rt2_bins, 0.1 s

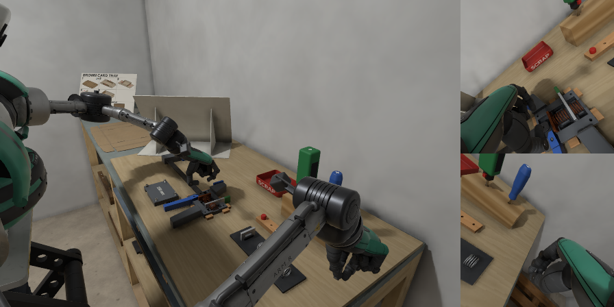R 546 -440 123, 0 0 -100, 100 0 0, 0, tips 15 41 124, 23 50 125, 6 50 125, -10 41 61, -21 40 54. L 517 45 74, 0 0 -100, -100 1 0, 15, tips 16 -25 105, 17 -68 106, 6 -44 73, -10 -40 65, -21 -39 59. Base. Camera 188 -630 508, 50 77 -40, 84 -54 0

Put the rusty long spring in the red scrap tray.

0 128 128 128 128 128 128 255 128 128 128 128 128 128 128 128 128 128 128 128 128 128 128 128 122 124 128 129 128 209 128 127 128 128 128 128 128 128 128 128 128 128 128 128 128 128 128 128
